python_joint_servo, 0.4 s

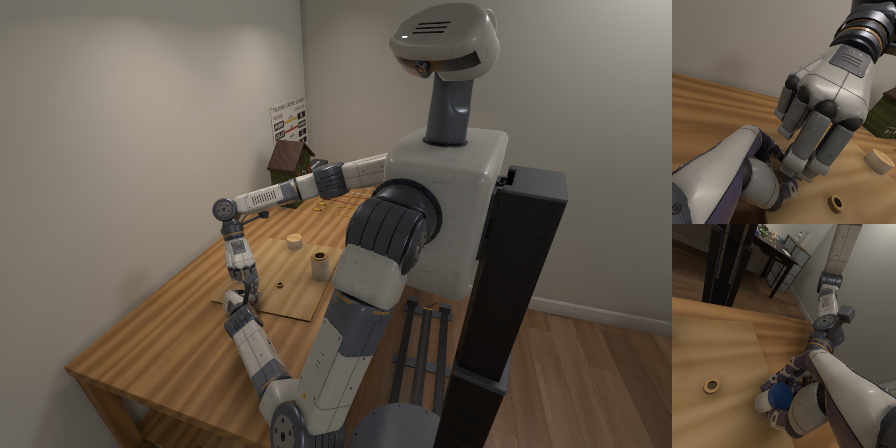R joints 71 -8 -86 32 110 -88 -108, 536 85 80, 0 0 -100, -82 57 0, 35, tips 15 22 124, 24 72 125, 6 72 125, -10 40 66, -22 39 60. L joints 6 31 -30 96 55 -22 43, 535 91 36, 15 -85 -50, -98 -17 1, 14, tips 16 -27 124, 15 -67 125, 7 -45 63, -10 -43 56, -22 -42 51. Torso joints 814. Base. Camera -70 616 711, 43 -75 -50, -87 -49 -1
right.servo_j([1.243, -0.147, -1.509, 0.566, 1.928, -1.539, -1.887])
right.gripper.move(0.035)
right.move_thumb(0.015, 0.022, 0.124)
right.move_index(0.024, 0.072, 0.125)
right.move_middle(0.006, 0.072, 0.125)
right.move_ring(-0.010, 0.040, 0.066)
right.move_little(-0.022, 0.039, 0.060)
left.servo_j([0.106, 0.540, -0.526, 1.679, 0.960, -0.383, 0.757])
left.gripper.move(0.014)
left.move_thumb(0.016, -0.027, 0.124)
left.move_index(0.015, -0.067, 0.125)
left.move_middle(0.007, -0.045, 0.063)
left.move_ring(-0.010, -0.043, 0.056)
left.move_little(-0.022, -0.042, 0.051)
torso.move(0.814)
base.move(0.000, 0.000, 0.000)

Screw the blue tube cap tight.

right.servo_j([1.226, -0.057, -1.489, 0.718, 1.919, -1.432, -1.709])
right.gripper.move(0.020)
right.move_thumb(0.016, 0.036, 0.121)
right.move_index(0.023, 0.065, 0.124)
right.move_middle(0.006, 0.065, 0.123)
right.move_ring(-0.010, 0.040, 0.064)
right.move_little(-0.021, 0.039, 0.058)
left.servo_j([0.106, 0.539, -0.525, 1.680, 0.958, -0.384, 0.758])
left.gripper.move(0.000)
left.move_thumb(0.017, -0.050, 0.116)
left.move_index(0.018, -0.044, 0.117)
